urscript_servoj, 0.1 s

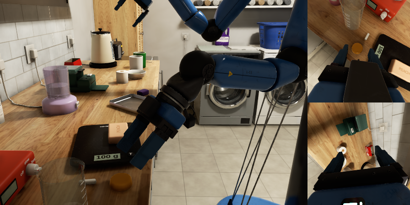R joints 2 30 112 0 -100 94, 667 -236 320, 67 -2 -74, 74 -9 67, 94. L joints 30 8 93 0 -56 0, 568 498 66, 61 36 -71, 50 -87 0, 63. Torso joints 800. Camera 504 965 338, 4 -94 -33, -100 -4 -1
servoj([0.0334, 0.5234, 1.9553, -0.0020, -1.7430, 1.6359]) # right
rq_move(0) # right
servoj([0.5234, 0.1417, 1.6220, -0.0040, -0.9791, 0.0012]) # left
rq_move(84) # left
set_torso([0.800])

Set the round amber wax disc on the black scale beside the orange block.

servoj([0.0325, 0.5232, 1.9545, -0.0032, -1.7421, 1.6358]) # right
servoj([0.5231, 0.1639, 1.5719, -0.0039, -0.9509, 0.0019]) # left
